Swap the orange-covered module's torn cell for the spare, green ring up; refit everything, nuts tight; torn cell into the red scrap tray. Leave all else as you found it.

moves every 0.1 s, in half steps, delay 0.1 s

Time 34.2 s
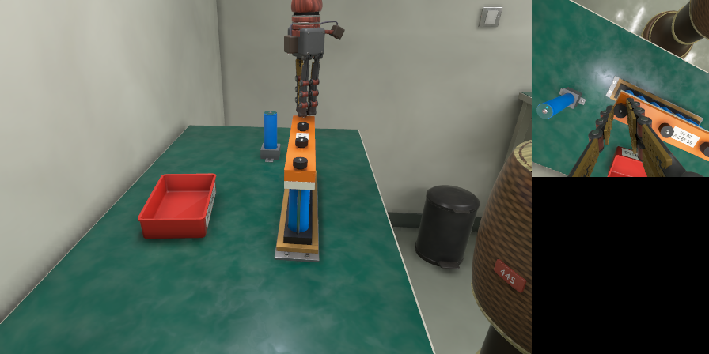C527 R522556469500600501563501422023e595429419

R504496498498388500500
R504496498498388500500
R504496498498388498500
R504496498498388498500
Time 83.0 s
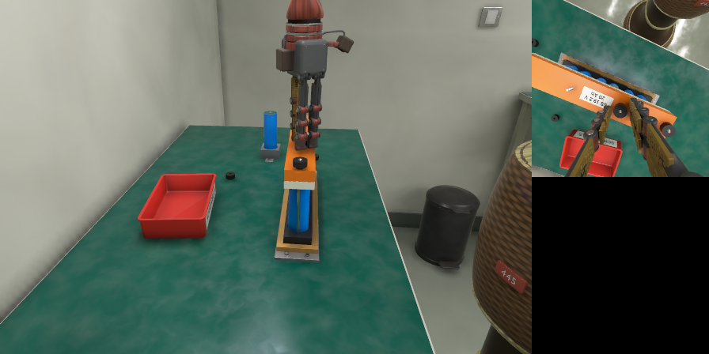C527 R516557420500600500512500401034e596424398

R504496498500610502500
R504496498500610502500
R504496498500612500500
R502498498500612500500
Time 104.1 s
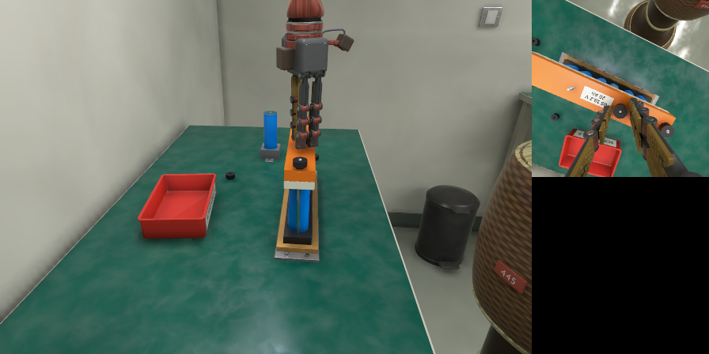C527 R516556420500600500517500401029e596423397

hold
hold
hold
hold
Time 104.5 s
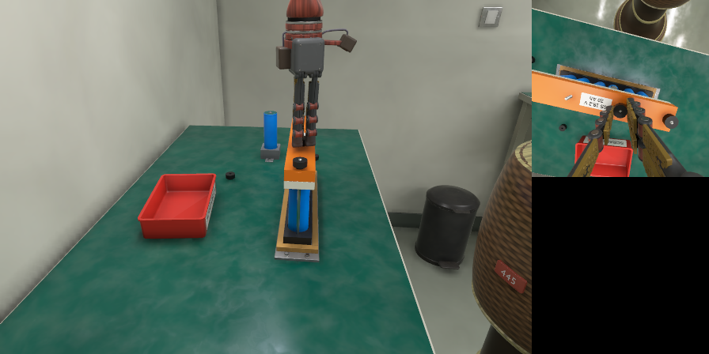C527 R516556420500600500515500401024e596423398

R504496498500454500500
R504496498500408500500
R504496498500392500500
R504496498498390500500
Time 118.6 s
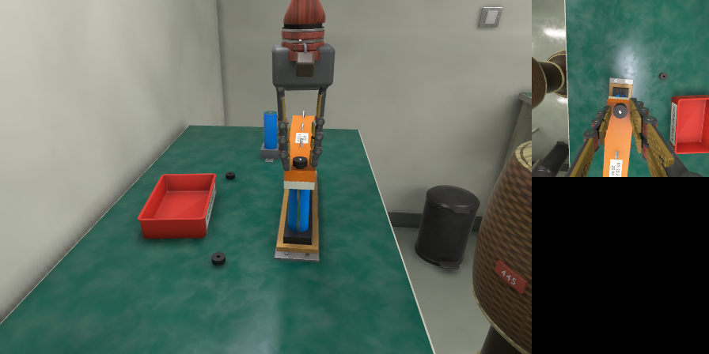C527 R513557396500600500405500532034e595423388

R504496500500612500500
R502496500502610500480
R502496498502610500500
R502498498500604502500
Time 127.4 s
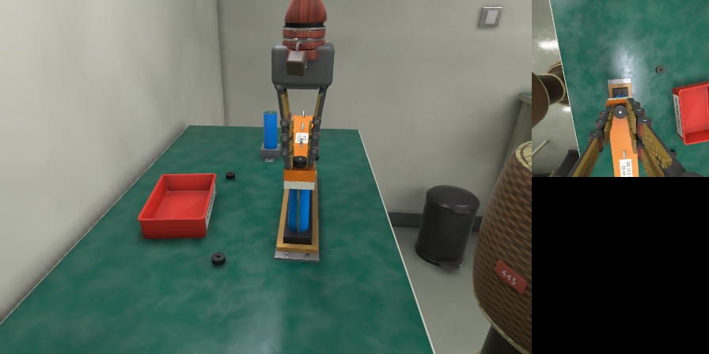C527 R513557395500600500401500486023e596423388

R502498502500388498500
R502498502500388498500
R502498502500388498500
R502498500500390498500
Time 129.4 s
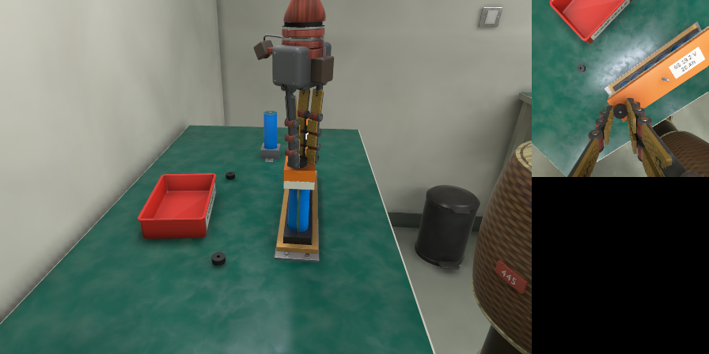C527 R513557396500600500548500588023e596423388

hold
hold
R502498500500500500500
hold
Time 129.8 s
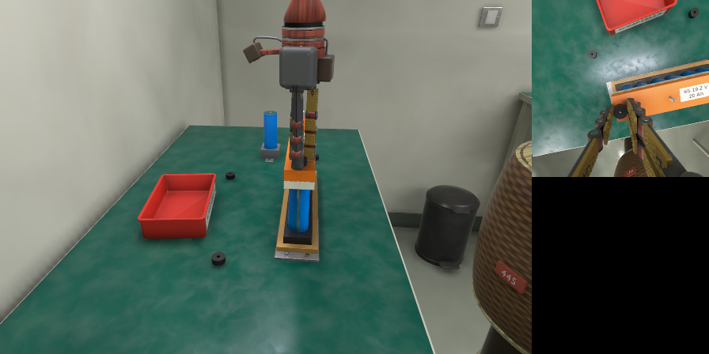C527 R513557396500600500530500595034e595423388

hold
hold
R504496500500546500500
R504496500500594500500
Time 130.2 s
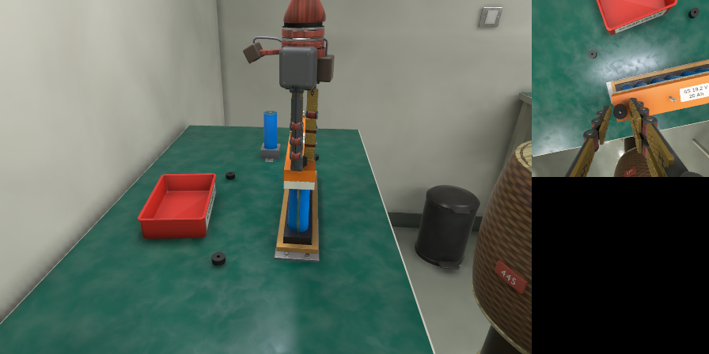C527 R513557396500600500552500586034e596423388

R502496500502610500500
R502496500502610500500
R502498498500612500500
R502498500500612502500
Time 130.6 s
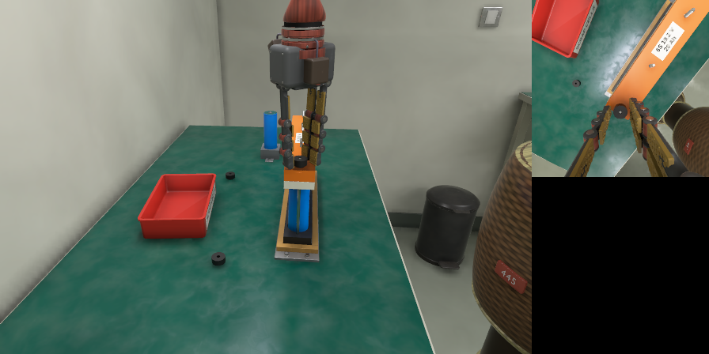C527 R513557395500600500596500529034e595423388

R502496500502610500500
R504496500502610500500
R502498500500612500500
R502498500500612500500
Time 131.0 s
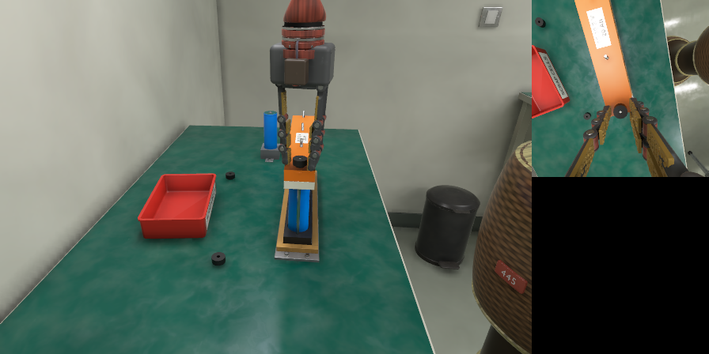C527 R513557395500600500586500448034e596423388

R502496500502610500500
R502496500502610502500
R504496500500612502500
R504496500500612500500
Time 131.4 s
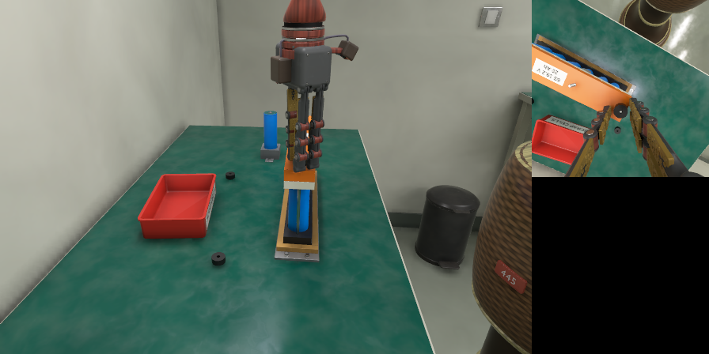C527 R513557396500600500519500402034e596423388

R502498500500610500500
R500498498500610500500
R502498500500610500500
R504496500502610500500
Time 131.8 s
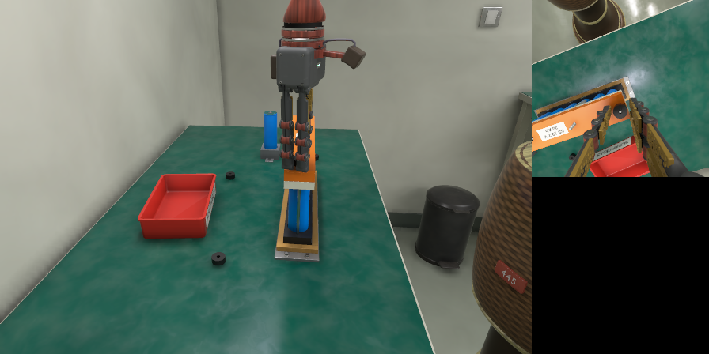C527 R513557396500600500432500427034e595423388

R504496500502612500500
R502496498500612502500
R502496500500610502500
R504498500500610500500
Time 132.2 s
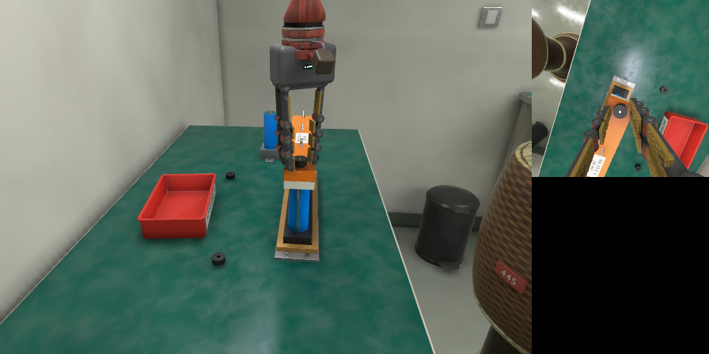C527 R513557395500600500400500491034e596423388

R502498500500612500500
R502498500502612500500
R502496500502610500500
R502496498500610502480
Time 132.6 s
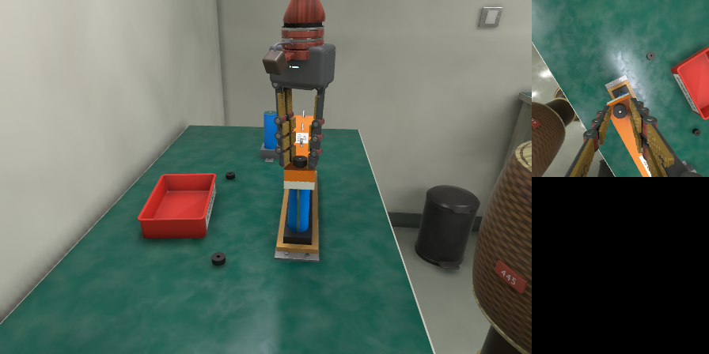C527 R513557396501600500427500568034e595423388

R502496500500612502500
R504496500502604500500
R502496500502564500500
R502498498500522500500
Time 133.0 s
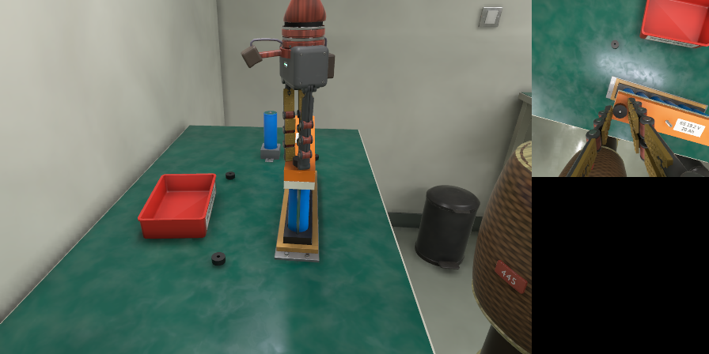C527 R513557395500600500488500599024e596423388

hold
hold
hold
hold
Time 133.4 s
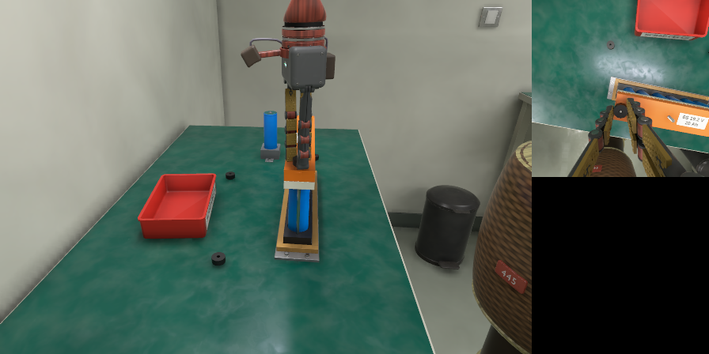C527 R513557395500600500488500599023e596423388

R500498502500454500500
R502498502500408500500
R502498500500390502500
R500498500498388500500
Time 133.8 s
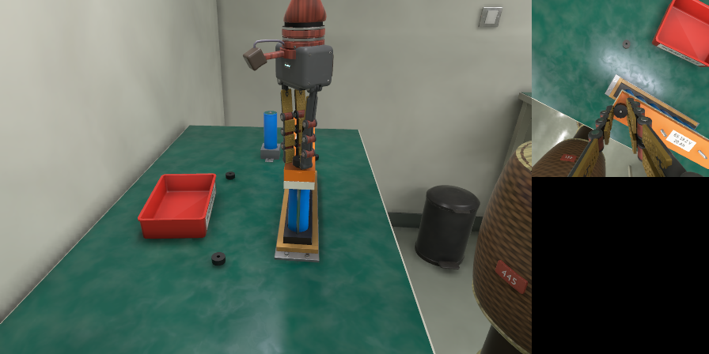C527 R513557395500600500431500572023e596423388

R500498500498388500500
R500498500498388500500
R500498500498388500500
R500498500498388500500
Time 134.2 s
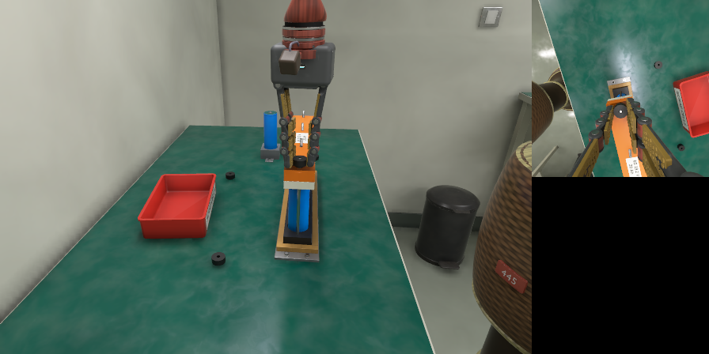C527 R513557396500600500400500507023e596423388

R502498498498388500500
R502498498500388500500
R502498498500388500500
R502498498498388500500
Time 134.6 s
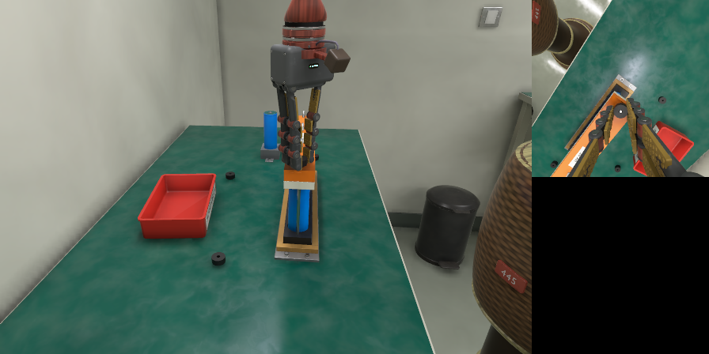C527 R513557396500600500428500431023e596423388

R502498498500388498500
R502498498500390498500
R502498498498390500500
R504498498498388500500
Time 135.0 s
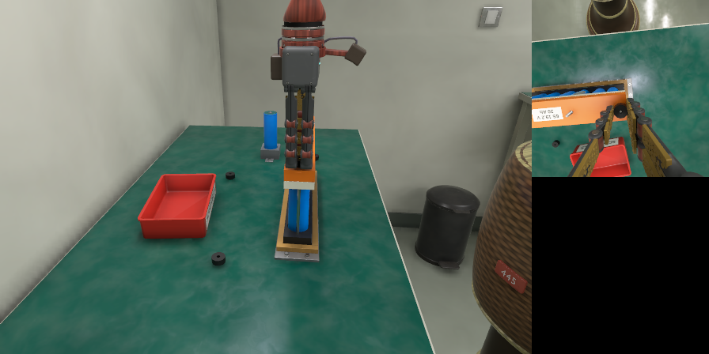C527 R513557396500600500503500400023e596423388

R504498498500388500500
R504498498500390498500
R504496500498390498500
R504496500498388498500
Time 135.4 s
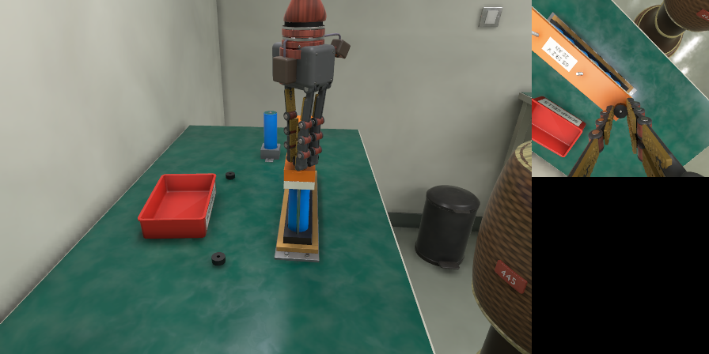C527 R513557395500600500583500444023e596423388

R504498500500388498500
R504498500500390500500
R504498500498390498500
R504498500500388498500
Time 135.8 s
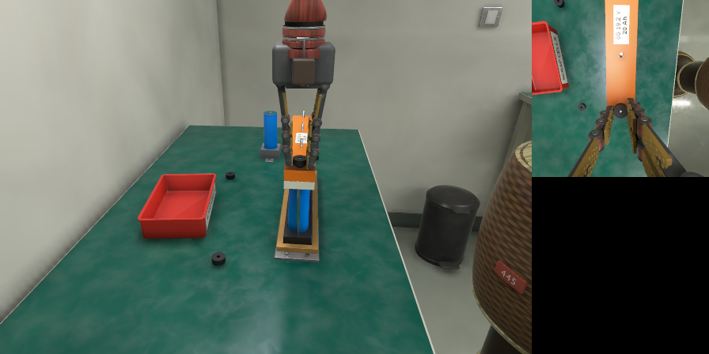C527 R513557395500600500597500524023e596423388

R504498500500388498500
R504498502500388500500
R504498502500390500500
R502498502500398498511
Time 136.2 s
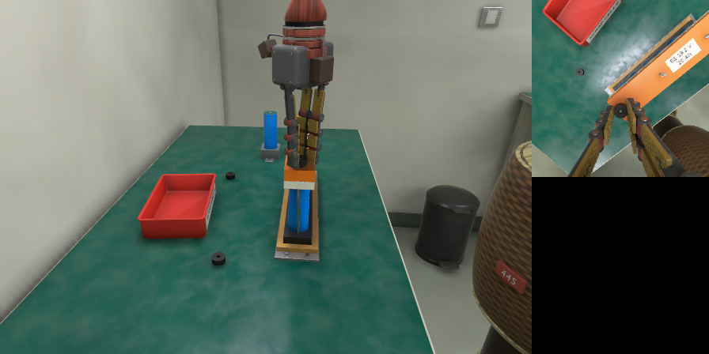C527 R513557395500600500548500588023e596423388

R502498502500434498500
R502498502500476500500
hold
hold
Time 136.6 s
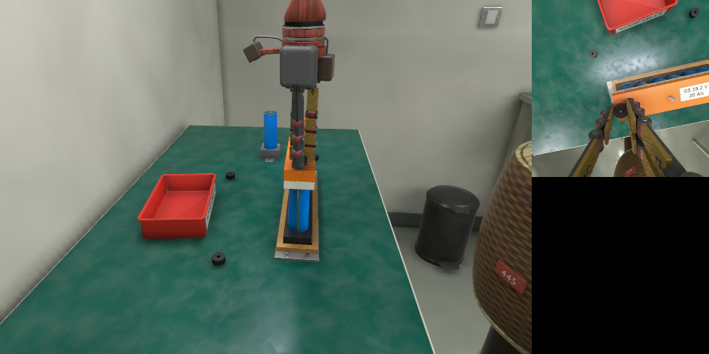C527 R513557395500600500530500595025e596423388

hold
hold
hold
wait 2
R502496500500546500500
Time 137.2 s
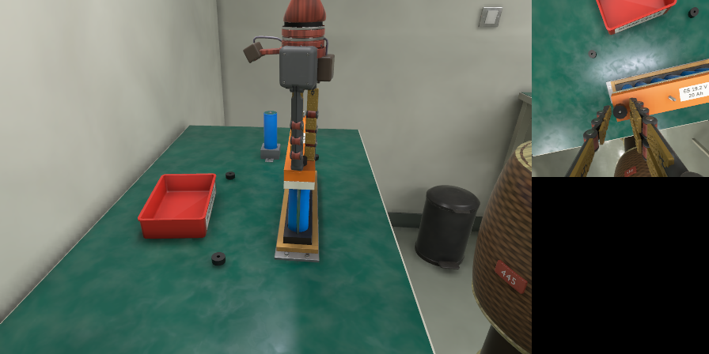C527 R513557396500600500531500595034e596423388

R502496500500592500500
R502496500502608500500
R502496498502610500500
R502498498502610502500
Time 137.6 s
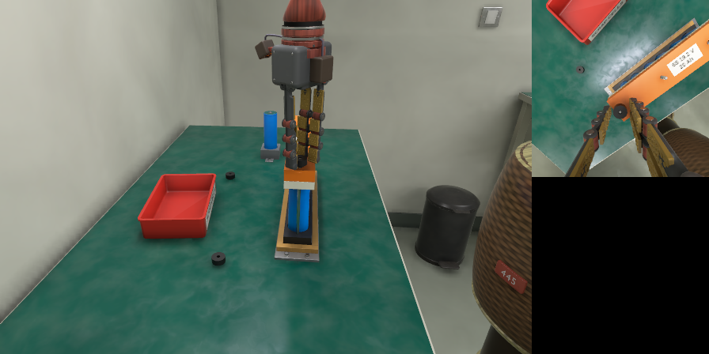C527 R513557396500600500582500558034e596423388

R502498500500610502500
R504496500500610500500
R502496500500610500500
R502498500502610500500
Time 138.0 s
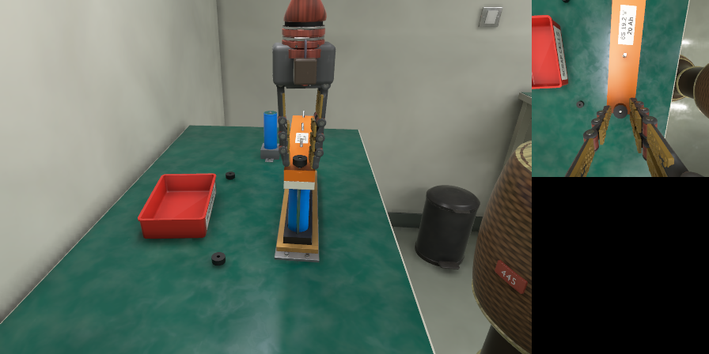C527 R513557395500600500595500469034e596423388

R502498500502610500480
R502496500500610500500
R502496500500602502500
R504496500500564500500
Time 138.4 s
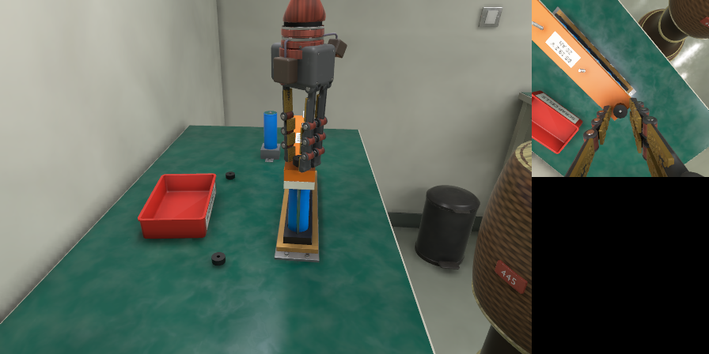C527 R513557395500600500543500410030e596423388

R504498500500522500500
hold
hold
hold
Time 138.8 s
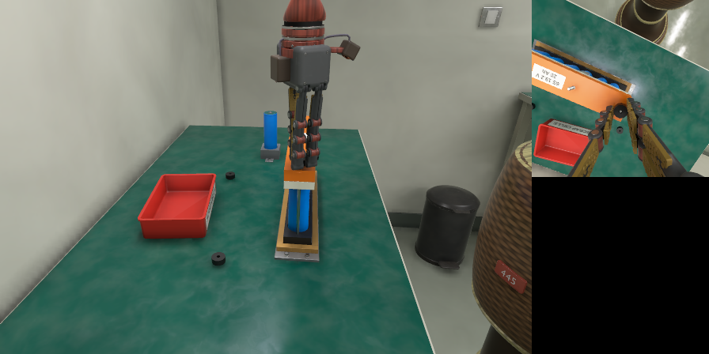C527 R513557396500600500534500406024e596423388

hold
R504498498500454500500
R504498498500408500500
R504498498500392500500
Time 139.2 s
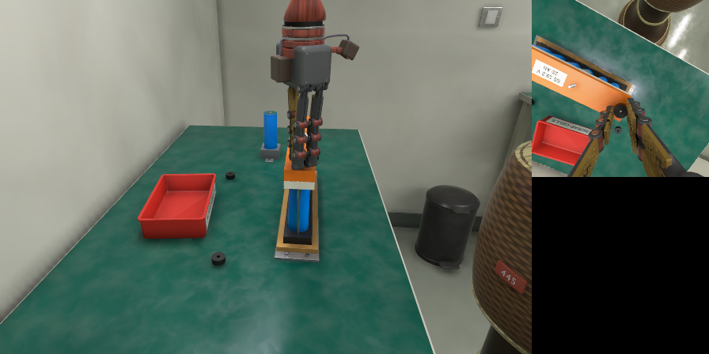C527 R513557395500600500555500416023e596423388

R504498498500390498500
R504498500500388498500
R504498500498388498500
R504498500498390498500
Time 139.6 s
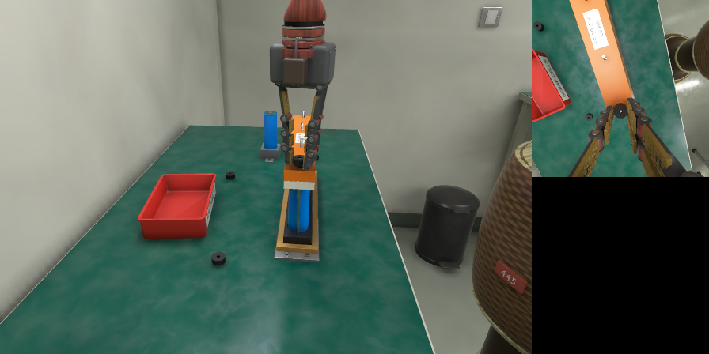C527 R513557395500600500600500494023e596423388

R504498500500390498500
R504498500500390500500
R502498500500390500500
R502498500500390498500
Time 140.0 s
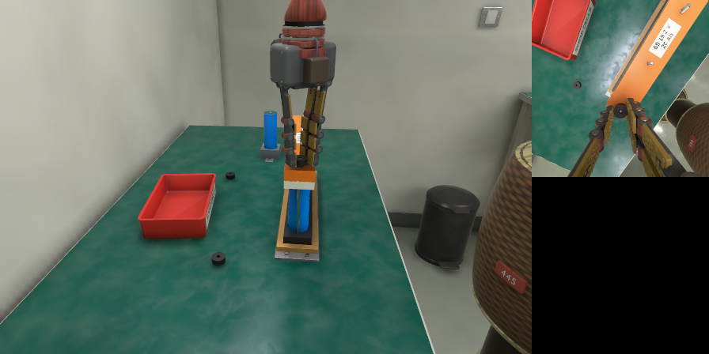C527 R513557395500600500572500570023e596423388

R502496500500398500500
R502492500500436500500
R502488500
hold
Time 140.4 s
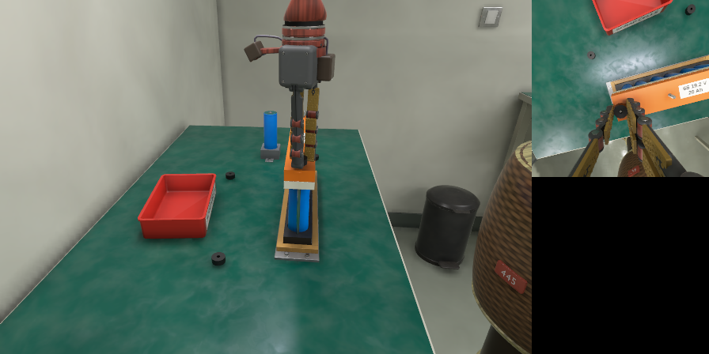C527 R513556395500600500531500595023e596423388

hold
hold
R502478500500506500500
R502460494500516500500
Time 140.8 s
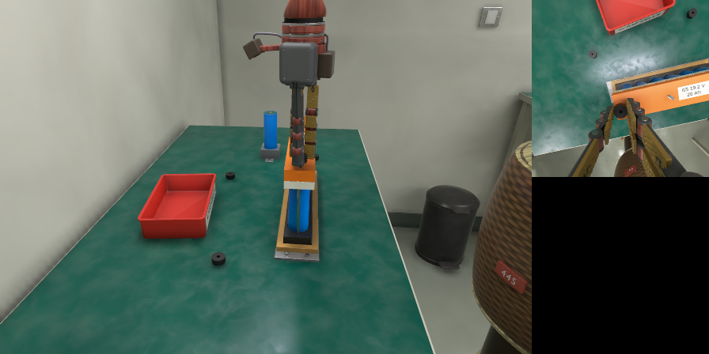C527 R513554395500600500532500595023e597422388

R499454472500540502500
R496466446500566500500
R492486422500584500500
R490510409500594500500
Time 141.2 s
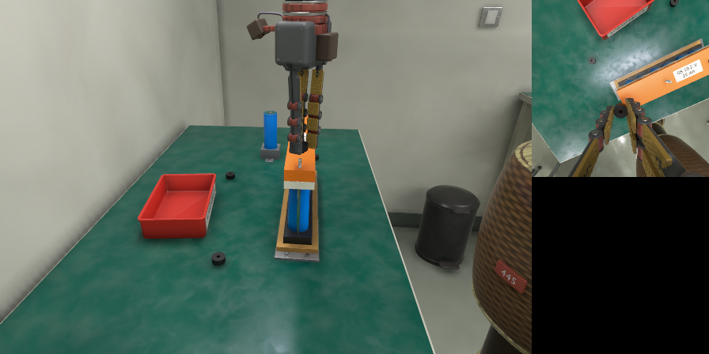C527 R512548385500600500570500571023e599421384

R490536413500602500500
R493558424500606502500
R497578440500606502500
R498590454498606502500
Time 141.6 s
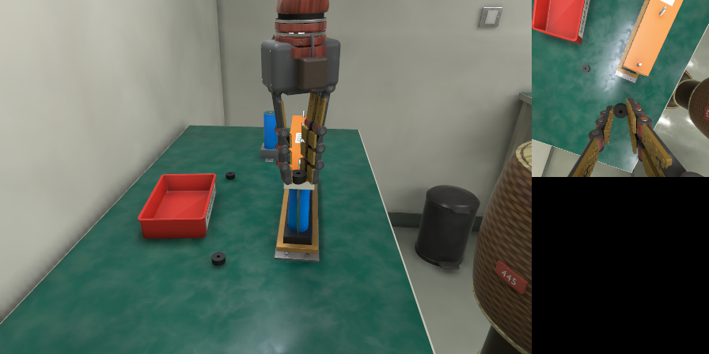C527 R510560368501600501600499501023e592426377

R497596468498608502500
R499600478500608502500
R501598486500604504500
R502594492500598504500
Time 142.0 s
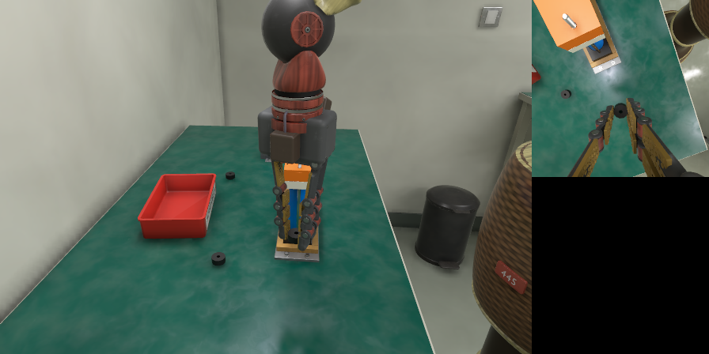C527 R509582362501600501571500429023e580436372

R502580498500584502500
R504568502500570502500
R504550504498544502500
R504534502498518502500
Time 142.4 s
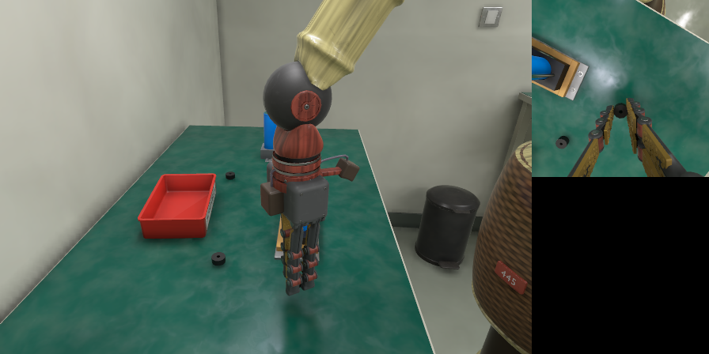C527 R509596361501600501529500404023e573445371

R502520502
R502512502500500500518
R502506502
hold
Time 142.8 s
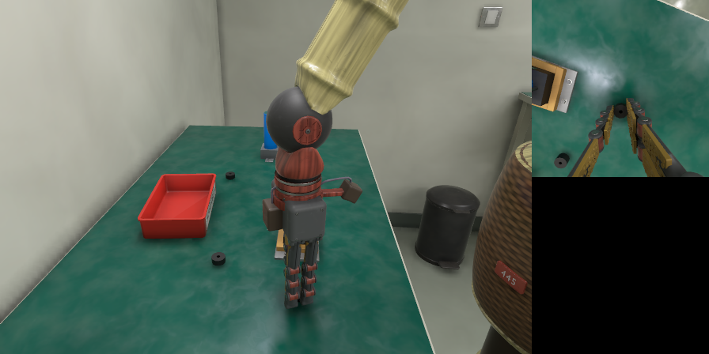C527 R509601361500600500525500403023e571448371

hold
hold
hold
hold
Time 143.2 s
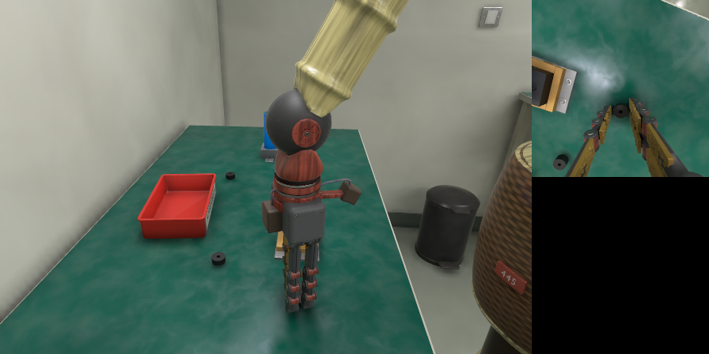C527 R509601361500600500526500403041e571448371

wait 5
R500496502
hold
hold
hold
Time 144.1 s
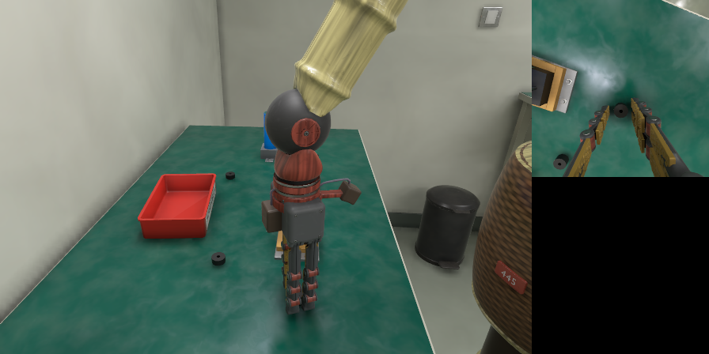C527 R509601361500600500526500403041e571448371

R502478502500502500529
R502456502500506500500
R502436504500520502500
R502424504500534500500
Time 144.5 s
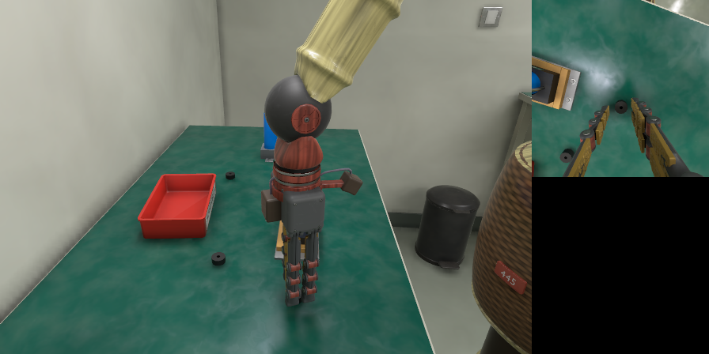C527 R509591362500600500515500401048e575443372

R502408506500544500500
R502400510500548500500
R501394516500552500500
R505394524500554498500
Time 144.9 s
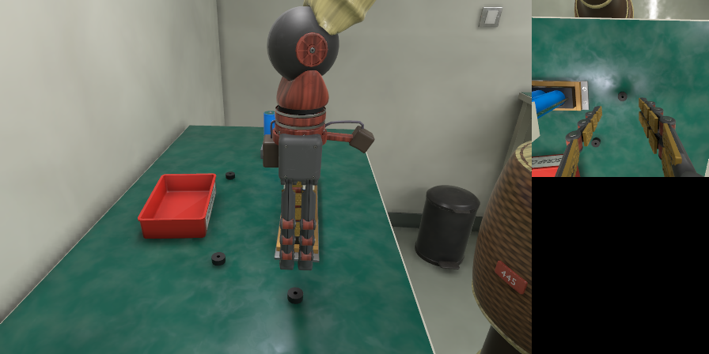C527 R509573363499600500483500401070e586431374

R504396534500554498500
R506400544500552498500
R507412560500552498500
R511428577502554498500
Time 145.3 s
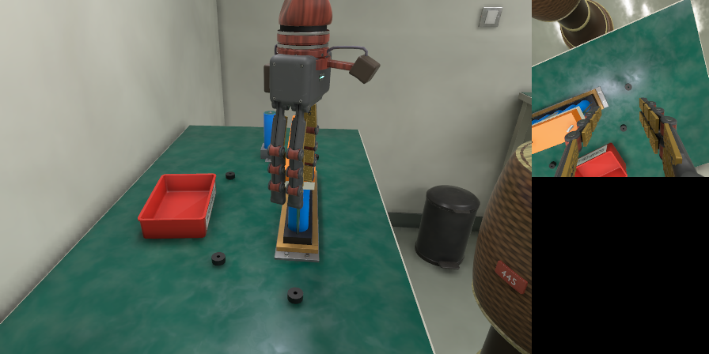C527 R511550375499600499442499418070e597422379

R512452593502554498500
R513476603500554498500
R513490607500554500500
R513496609502552500500
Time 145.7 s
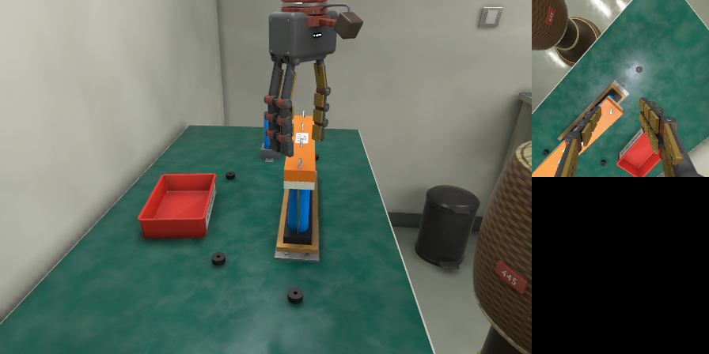C527 R513545396499600499414499448070e601420387

R515498607502552498500
R515500607502552498500
R515504607502552500500
R515510603502552500500
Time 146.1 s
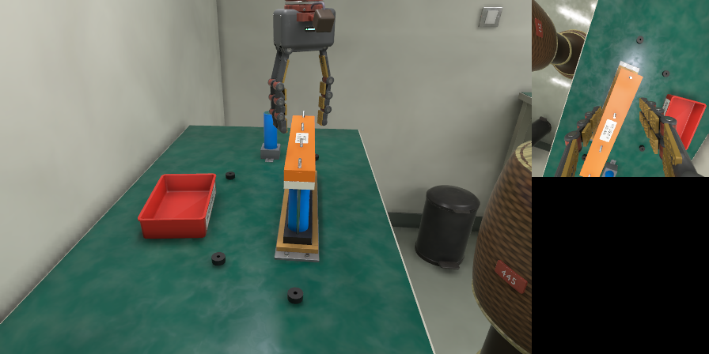C527 R516546419500600499401500485070e601420395

R514526591502550500500
R511544573504546500500
R506556540504528500500
R504556510502510500500
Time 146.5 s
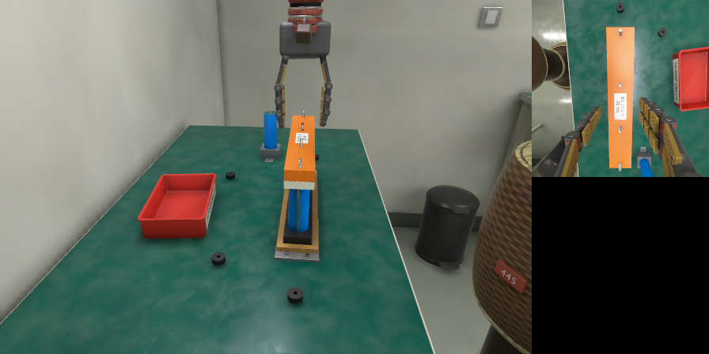C527 R517556433500600499401500513070e597424402

R504546498
R502530496502500500472
R504514498
R502506500
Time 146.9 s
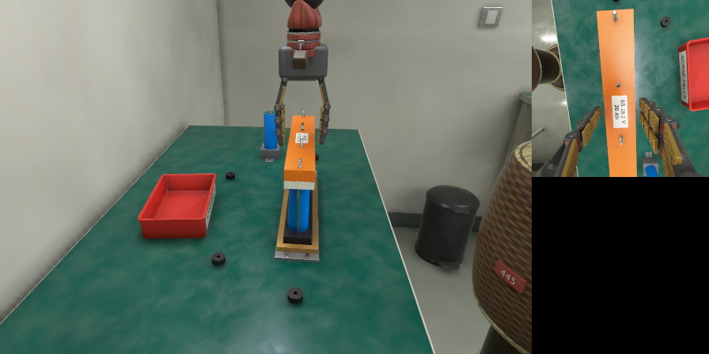C527 R517563432501600500401501513070e593427404

Re484490505
Re486490503
hold
hold
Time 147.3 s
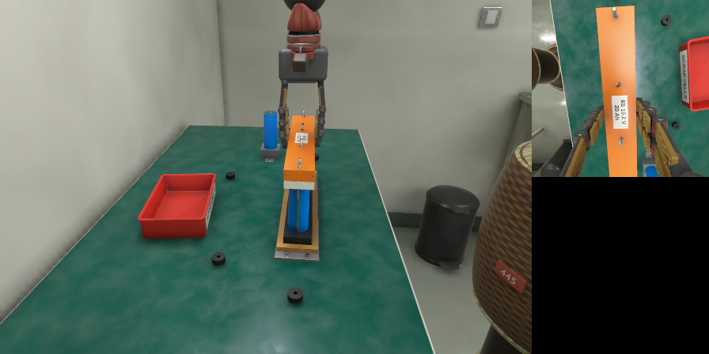C527 R517563433501600500401501513054e592426404

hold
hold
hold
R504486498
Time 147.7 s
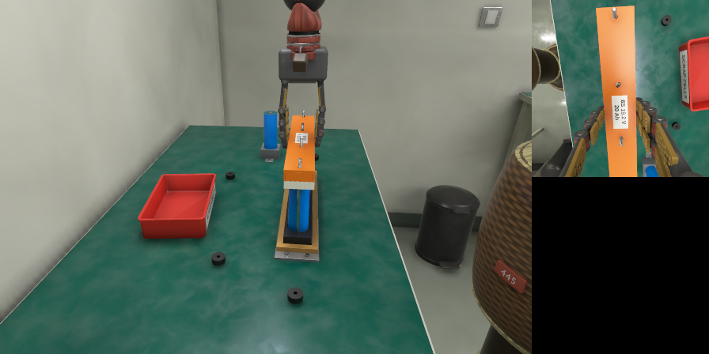C527 R517563432501600500401501513053e592426404

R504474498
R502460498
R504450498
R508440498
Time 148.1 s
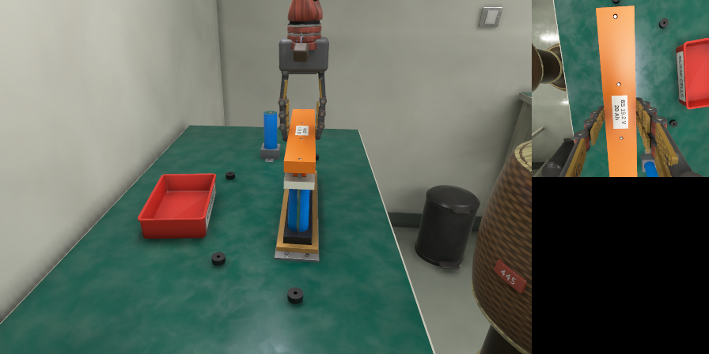C527 R518554432500600500401500513054e596423403

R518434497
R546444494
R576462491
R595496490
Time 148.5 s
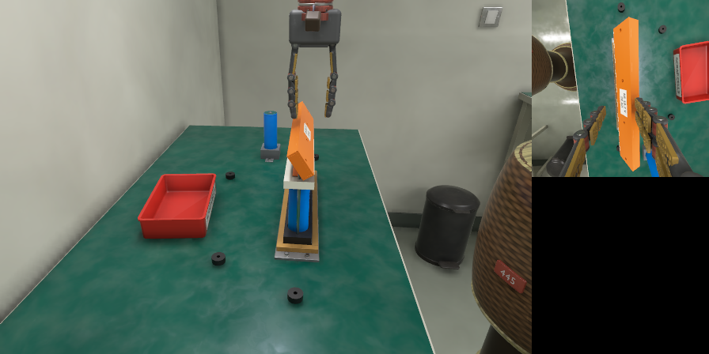C527 R527545431500600500401500513052e608417399

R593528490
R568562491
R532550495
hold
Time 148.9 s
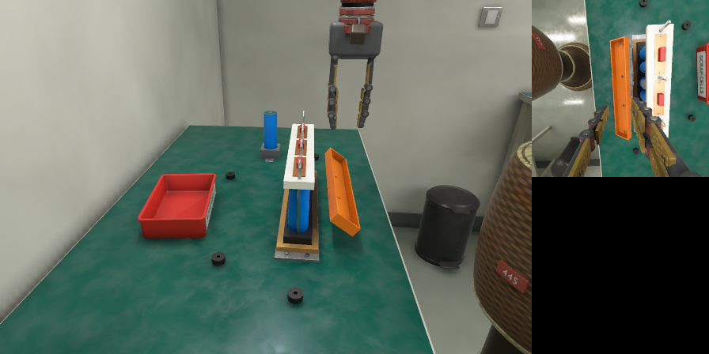C527 R541555430500600500401500513042e612416399

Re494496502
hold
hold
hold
